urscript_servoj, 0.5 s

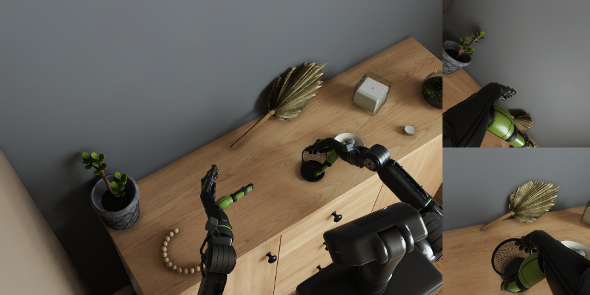R joints 2 38 1 109 49 -53 48, 505 -276 868, 27 65 -71, 92 -39 0, 77, tips 16 0 125, 21 95 127, 4 89 126, -12 91 122, -28 93 108. L joints 25 26 -11 144 33 -68 116, 440 82 1163, 37 -93 3, -91 -36 18, 96, tips 15 12 123, 21 -106 124, 4 -106 125, -13 -107 122, -28 -104 102. Torso joints 410. Camera -197 469 2373, 50 -28 -82, -53 -85 -3
servoj([0.0424, 0.6623, 0.0210, 1.9059, 0.8629, -0.9311, 0.8427]) # right
rq_move(50) # right
set_thumb([0.016, 0.000, 0.125]) # right
set_index([0.021, 0.095, 0.127]) # right
set_middle([0.004, 0.089, 0.126]) # right
set_ring([-0.012, 0.091, 0.122]) # right
set_little([-0.028, 0.093, 0.108]) # right
servoj([0.4322, 0.4547, -0.1928, 2.5098, 0.5788, -1.1899, 2.0210]) # left
rq_move(0) # left
set_thumb([0.015, 0.012, 0.123]) # left
set_index([0.021, -0.106, 0.124]) # left
set_middle([0.004, -0.106, 0.125]) # left
set_ring([-0.013, -0.107, 0.122]) # left
set_little([-0.028, -0.104, 0.102]) # left
set_torso([0.410])

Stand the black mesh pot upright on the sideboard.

servoj([0.0432, 0.6616, 0.0192, 1.9055, 0.8606, -0.9328, 0.8435]) # right
rq_move(0) # right
set_thumb([0.015, -0.010, 0.123]) # right
set_index([0.021, 0.103, 0.125]) # right
set_middle([0.004, 0.105, 0.125]) # right
set_ring([-0.012, 0.102, 0.122]) # right
set_little([-0.028, 0.102, 0.103]) # right
